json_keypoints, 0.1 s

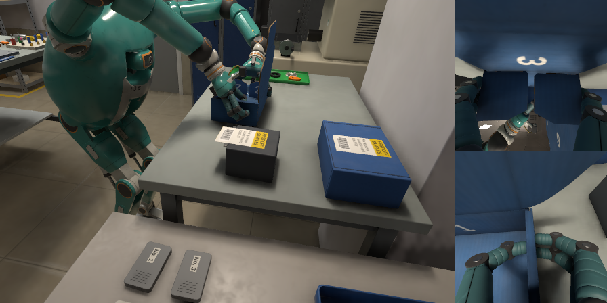R 613 -133 884, 64 5 -77, 8 -100 0, 5, tips 0 -11 128, 12 12 130, -12 12 130. L 551 73 882, 8 -84 -53, 100 9 1, 126, tips 0 81 141, 12 -80 142, -12 -82 140. Base. Camera 822 -882 1246, -28 79 -54, 93 35 3
{"right": {"points": [536.4, -138.7, 976.3, 611.9, -120.0, 884.1, 614.0, -145.1, 884.2], "thumb": [0.0, -10.5, 128.1], "index": [11.5, 11.6, 129.9], "middle": [-11.5, 11.9, 129.9]}, "left": {"points": [541.9, 173.8, 945.5, 623.9, 79.0, 882.2, 478.4, 66.2, 881.2], "thumb": [0.0, 81.0, 140.9], "index": [11.5, -80.1, 142.2], "middle": [-11.5, -82.3, 139.9]}, "base": [0.0, 0.0, 0.000]}

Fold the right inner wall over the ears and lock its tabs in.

{"right": {"points": [541.6, -137.9, 974.3, 616.5, -116.0, 882.1, 619.5, -143.6, 882.2], "thumb": [0.0, -12.5, 128.1], "index": [11.5, 13.6, 129.9], "middle": [-11.5, 13.9, 129.9]}, "left": {"points": [542.5, 172.7, 944.9, 623.9, 77.5, 881.3, 478.3, 65.5, 880.6], "thumb": [0.0, 79.0, 141.9], "index": [11.5, -75.1, 144.2], "middle": [-11.5, -85.3, 138.9]}}
